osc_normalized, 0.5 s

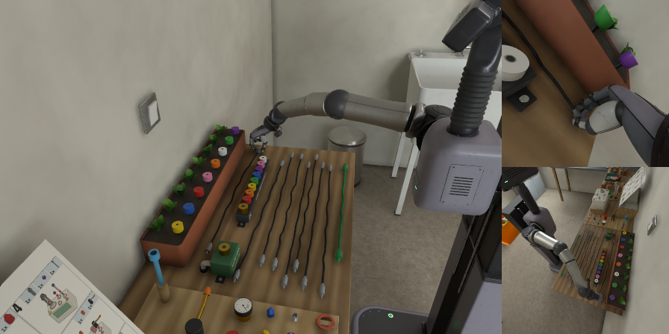R 646 -385 13, 0 -2 -100, 100 0 0, 7, tips 13 26 105, 20 46 105, 6 46 105, -9 34 51. Base. Camera 331 888 808, 22 -80 -56, -97 -23 -5

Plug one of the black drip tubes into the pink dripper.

[0.000, 0.000, 0.000, 0.000, 0.000, 0.000, 1.00, 0.002, 0.025, -0.004, -0.002, -0.006, -0.001, -0.001, -0.006, 0.001, 0.000, 0.008, -0.015, 0.000, 0.000, 0.000]
